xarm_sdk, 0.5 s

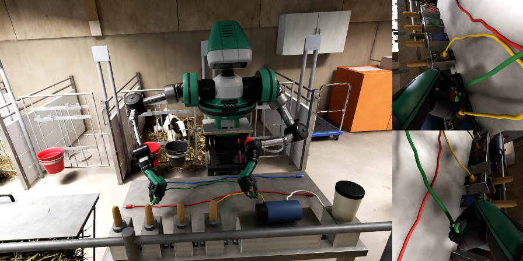R 462 -380 87, 41 -26 -88, 37 92 -10, 4, tips 18 33 124, 16 59 126, 7 45 63, -10 43 56, -22 42 51. L 453 55 87, 59 36 -72, -41 90 12, 2, tips 15 -36 124, 16 -62 125, 7 -44 63, -10 -43 56, -22 -42 51. Base. Camera 1268 -178 771, -91 -1 -41, 2 100 -5
right.set_servo_cartesian([461.6, -379.6, 86.5, -173.4, 28.0, 161.5])
right.set_gripper_position(36)
right.move_thumb(17.7, 32.8, 124.4)
right.move_index(15.9, 58.9, 126.0)
right.move_middle(6.8, 45.0, 62.9)
right.move_ring(-9.7, 42.7, 55.9)
right.move_little(-21.9, 41.9, 50.7)
left.set_servo_cartesian([453.4, 54.6, 87.4, 170.8, 43.3, -161.7])
left.set_gripper_position(21)
left.move_thumb(14.5, -36.0, 123.7)
left.move_index(16.4, -62.2, 125.2)
left.move_middle(6.9, -44.4, 63.0)
left.move_ring(-9.8, -42.7, 55.7)
left.move_little(-22.1, -41.8, 51.0)
base.move(0.0, 0.0, 0.0)

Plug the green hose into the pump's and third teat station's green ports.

right.set_servo_cartesian([513.9, -362.6, 66.6, -179.8, 40.4, 178.8])
right.set_gripper_position(0)
right.move_thumb(17.8, 49.7, 118.4)
right.move_index(18.9, 41.9, 120.0)
right.move_middle(6.8, 45.0, 61.9)
right.move_ring(-10.7, 43.7, 54.9)
right.move_little(-21.3, 41.1, 51.4)
left.set_servo_cartesian([512.2, -11.6, 68.9, 169.1, 41.5, -184.9])
left.set_gripper_position(0)
left.move_thumb(17.9, -63.2, 111.9)
left.move_index(20.3, -35.1, 113.0)
left.move_middle(6.9, -44.4, 62.9)
left.move_ring(-10.0, -42.2, 56.0)
left.move_little(-21.5, -41.2, 51.5)
base.move(0.0, -0.1, 0.0)
